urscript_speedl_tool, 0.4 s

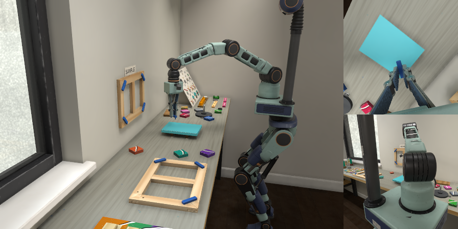R 14 450 1567, 0 100 0, -81 0 -58, 13. Base. Camera 1362, 0 28 96, 100 -1 0

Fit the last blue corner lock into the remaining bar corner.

speedl(in_tool([0.066, 0.041, 0.000, 0.00, 0.00, 0.12]), a=5)
rq_move(242)
set_base([0.000, 0.000, 0.000])
